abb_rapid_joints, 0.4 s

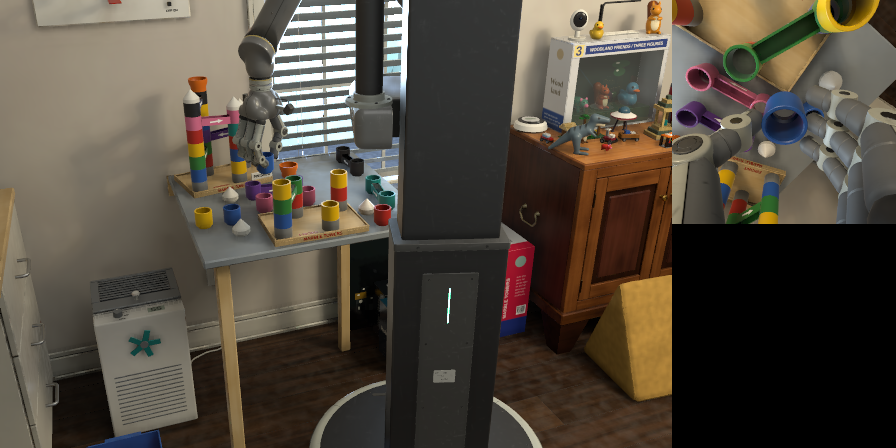R joints -32 47 22 108 -43 35 -71, 390 399 917, 1 1 -100, -75 66 0, 43, tips 0 -34 176, 30 30 178, 0 33 179, -30 30 178. Torso joints 893. Base. Camera -1356 247 1526, 91 -2 -42, -2 -100 -1
MoveAbsJ [-32.1,47.4,22.4,108.0,-42.7,35.5,-70.6], vmax, fine, tool0;
g_MoveTo 42.8;
Set_thumb [0.0,-33.6,176.4];
Set_index [30.3,30.1,177.9];
Set_middle [0.0,32.5,178.8];
Set_ring [-30.3,30.0,177.9];
Set_torso [892.8];
Set_base [0.0,0.0,0.0];

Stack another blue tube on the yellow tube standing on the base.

MoveAbsJ [-27.8,38.8,21.0,124.7,-42.9,26.1,-66.7], vmax, fine, tool0;
g_MoveTo 27.6;
Set_thumb [0.0,-31.8,176.0];
Set_index [30.3,30.6,177.9];
Set_middle [0.0,28.4,178.0];
Set_ring [-30.3,29.6,178.0];
